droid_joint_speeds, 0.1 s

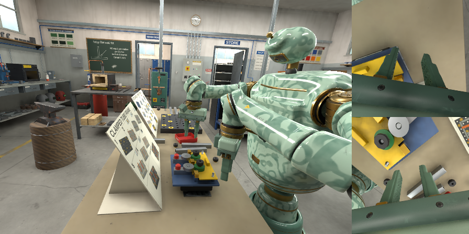R joints 93 19 -78 100 -138 125 153, 454 -38 999, 0 1 -100, 90 -44 0, 33. L joints 83 52 -71 129 131 -128 -93, 385 208 975, 0 2 -100, 56 83 2, 43. Torso joints 302. Base. Camera 590 623 1264, -9 -96 -27, -100 8 5

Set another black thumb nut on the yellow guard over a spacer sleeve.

[-0.02, 0.72, -0.01, 0.23, 0.11, -0.11, -0.41, 0.70, 0.39, -0.70, -0.61, -0.01, -0.30, 0.48, 2.36, 0.61, 0.000, 0.000, 0.000, 0.00]
